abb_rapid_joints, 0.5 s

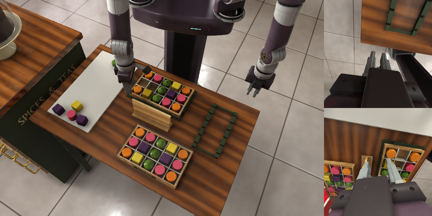R joints -6 26 36 102 2 15 89, 390 -152 127, 0 1 -100, -100 -9 0, 45. L joints 36 13 57 99 1 11 -52, 292 354 112, 1 0 -100, -26 -97 0, 16. Torso joints 775. Base. Camera 952 122 939, -51 -12 -85, -24 97 0
T_ROB_R: MoveAbsJ [-5.9,26.1,36.4,102.2,2.2,15.3,88.8], vmax, fine, tool0;
T_ROB_R: g_MoveTo 44.6;
T_ROB_L: MoveAbsJ [35.7,12.5,57.2,99.2,1.0,10.7,-51.6], vmax, fine, tool0;
T_ROB_L: g_MoveTo 16.3;
Set_torso [774.6];
Set_base [0.0,0.0,0.0];

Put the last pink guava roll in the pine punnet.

T_ROB_R: MoveAbsJ [4.8,31.9,32.7,94.2,0.7,21.5,57.8], vmax, fine, tool0;
T_ROB_L: MoveAbsJ [35.7,12.5,57.2,99.2,0.9,10.7,-51.5], vmax, fine, tool0;
Set_base [-0.1,0.0,0.0];
